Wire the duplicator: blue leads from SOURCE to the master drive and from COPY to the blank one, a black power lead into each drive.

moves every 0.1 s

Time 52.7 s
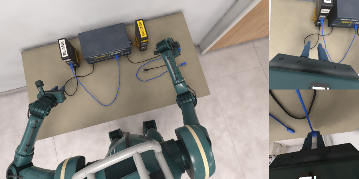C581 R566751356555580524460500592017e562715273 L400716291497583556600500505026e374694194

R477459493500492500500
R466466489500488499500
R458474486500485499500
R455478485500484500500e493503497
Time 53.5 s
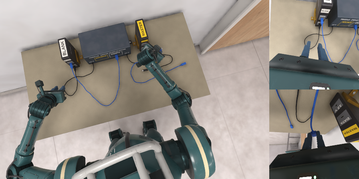C581 R531728344540579546425500566017e557717271 L400717291497583556600500505026e374694194

R450489484500482500500
R450492484500482500500
R450496483501482500500
R449500483501482500500
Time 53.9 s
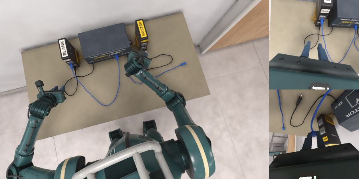C581 R509726337527579556410500544017e549718270 L400716291497583556600500505026e374694194

R449505483500482500500e484501496
R450508483500483500500e485501496
R451512483501483500500e486502494
R451516482500483500500e486503493
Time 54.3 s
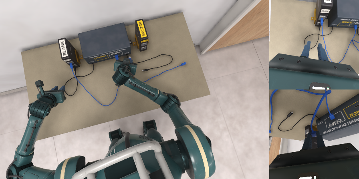C581 R488730330513578561402500520017e542719268 L400716291497583556600500505026e374694194

R451517482500483500500
R451517483500483501500
R452518484501483501500
R452519486501483500500
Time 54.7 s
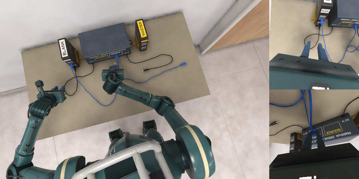C581 R467738324497578563400500496017e535720265 L400716291497583556600500505026e374694194

R451520491500483500500
R453520498500484501500
R463517509500488501500
R474514518500493500500
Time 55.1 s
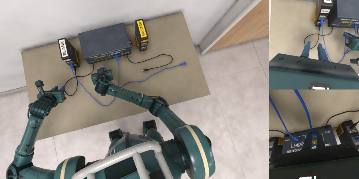C581 R450745325485578561403500476017e527717265 L400716291497583556600500505026e374694194

R486510521500497500500
R493506517e495491508
R498502510
hold
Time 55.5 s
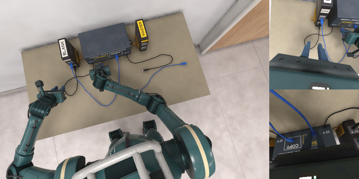C581 R447748330484578561403500475017e523713268 L400716291497583556600500505026e374694194

hold
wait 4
R501500501
R503501503
R504501504
